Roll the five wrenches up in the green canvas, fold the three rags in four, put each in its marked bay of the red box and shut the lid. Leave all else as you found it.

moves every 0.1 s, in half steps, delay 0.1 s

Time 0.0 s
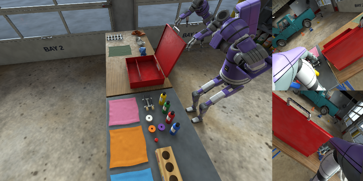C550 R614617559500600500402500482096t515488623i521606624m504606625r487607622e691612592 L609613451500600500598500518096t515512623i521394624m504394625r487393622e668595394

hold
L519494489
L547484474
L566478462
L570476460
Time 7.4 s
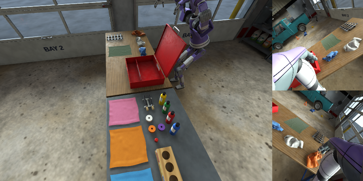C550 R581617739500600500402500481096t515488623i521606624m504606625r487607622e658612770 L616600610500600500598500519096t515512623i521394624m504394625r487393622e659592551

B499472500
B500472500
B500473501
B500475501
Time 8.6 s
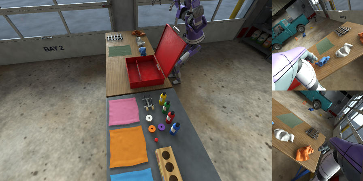C550 R576617769500600500402500481096t515488623i521606624m504606625r487607622e653612802 L610600640500600500598500519096t515512623i521394624m504394625r487393622e653592583

B500488500
B500489500
B500491500
B500493500
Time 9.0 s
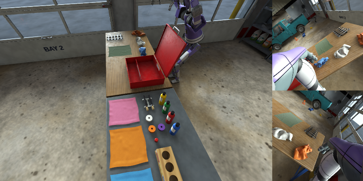C550 R575617774500600500402500481096t515488623i521606624m504606625r487607622e652612807 L609600645500600500598500519096t515512623i521394624m504394625r487393622e652592588

B500495500
B500496500
hold
hold
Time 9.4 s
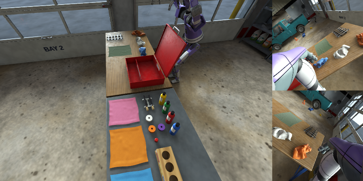C550 R574617776500600500402500481096t515488623i521606624m504606625r487607622e651612809 L609600647500600500598500519096t515512623i521394624m504394625r487393622e652592591

hold
hold
hold
hold
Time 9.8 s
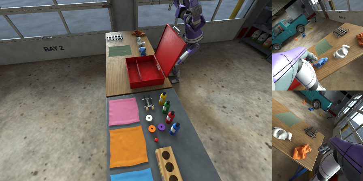C550 R574617776500600500402500481096t515488623i521606624m504606625r487607622e651612810 L609600647500600500598500519096t515512623i521394624m504394625r487393622e652592591

hold
B499501504
B498502510
B497503517
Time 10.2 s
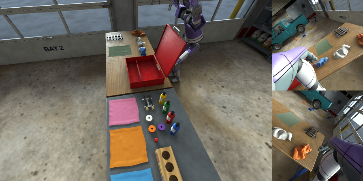C550 R574617775500600500402500480096t515488623i521606624m504606625r487607622e651612809 L610600646500600500598500520096t515512623i521394624m504394625r487393622e652592590

B496504524
B495505531
B494506537
B492507543
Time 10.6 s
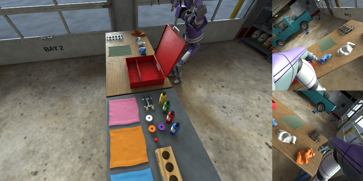C550 R570617763500600500404500472096t515488623i521606624m504606625r487607622e645612805 L616600638500600500596500528096t515512623i521394624m504394625r487393622e662592586

B491508548
B490509554
B489509560
B489510563
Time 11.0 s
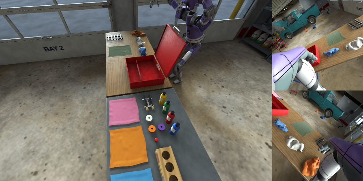C550 R565617740500600500409500458096t515488623i521606624m504606625r487607622e633612793 L630600624500600500591500542096t515512623i521394624m504394625r487393622e682592580

B488511567
B487511571
B486511575
B486512576
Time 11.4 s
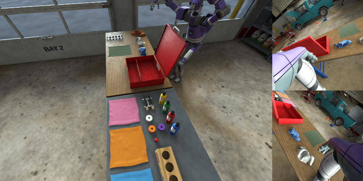C550 R565617709500600501420500440096t515488623i521606624m504606625r487607622e620612775 L653600608500600500580500560096t515512623i521394624m504394625r487393622e712592577

B486513580
B486513580
B485513584
B484513583
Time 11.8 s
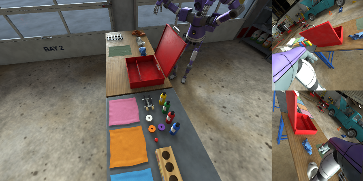C550 R573617672500600501437500422096t515488623i521606624m504606625r487607622e610612751 L683600597500600500563500578096t515512623i521394624m504394625r487393622e748592581

B484513583
B485513583
B485512582
B485512580
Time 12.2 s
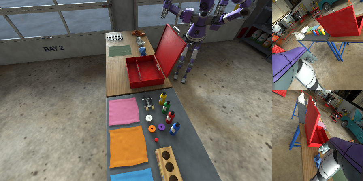C550 R590617639500600500459500409096t515488623i521606624m504606625r487607622e606612724 L716600593500600500541500591096t515512623i521394624m504394625r487393622e782592594

B486512578
B487512573
B487511570
B488511568
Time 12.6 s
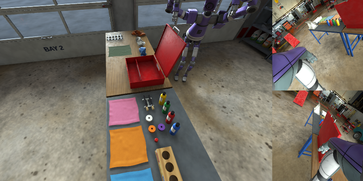C550 R613617612500600500482500402096t515488623i521606624m504606625r487607622e609612699 L746600598500600500518500598096t515512623i521394624m504394625r487393622e811592614

B489510562
B489510560
B490509555
B491508549
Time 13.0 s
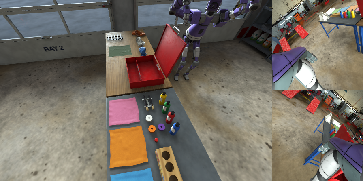C550 R636617595500600500501500400096t515488623i521606624m504606625r487607622e616612679 L769600606500600500499500600096t515512623i521394624m504394625r487393622e830592635

B493506542
B494505535
B495505530
B496504523
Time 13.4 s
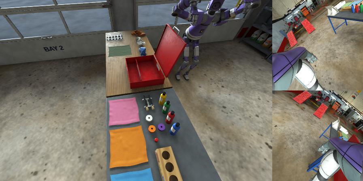C550 R652617586500600500513500401096t515488623i521606624m504606625r487607622e622612666 L783600614500600500487500599096t515512623i521394624m504394625r487393622e841592652

B497503517
B498502510
hold
B502500501
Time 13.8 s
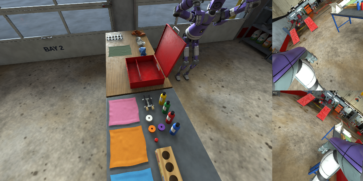C550 R658617584500600500518500402096t515488623i521606624m504606625r487607622e626612661 L788600617500600500482500598096t515512623i521394624m504394625r487393622e845592659

B506500500
B509500500
B513500500
B516500500
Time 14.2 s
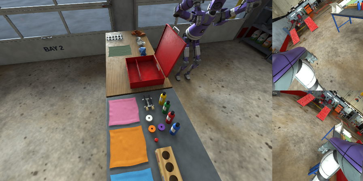C550 R659617582500600500518500402096t515488623i521606624m504606625r487607622e626612659 L788600615500600500482500598096t515512623i521394624m504394625r487393622e845592657

B520500500
B523500500
B526500500
B529500501
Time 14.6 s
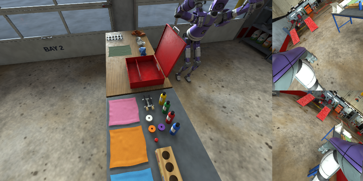C550 R660617572500600500518500402096t515488623i521606624m504606625r487607622e627612650 L790600605500600500482500598096t515512623i521394624m504394625r487393622e846592649

B533500501
B537500500
B539500500
B542500500
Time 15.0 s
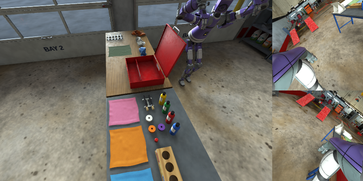C550 R663617557500600500518500402096t515488623i521606624m504606625r487607622e630612636 L793600590500600500482500598096t515512623i521394624m504394625r487393622e849592635

B545500500
B548500500
B551500501
B553500501
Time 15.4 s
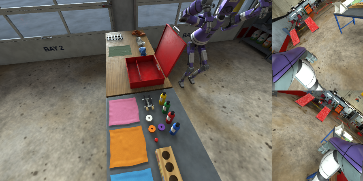C550 R667617537500600500518500402096t515488623i521606624m504606625r487607622e634612617 L796600571500600500482500598096t515512623i521394624m504394625r487393622e853592615

B555500500
B558500500
B560500500
B563500500
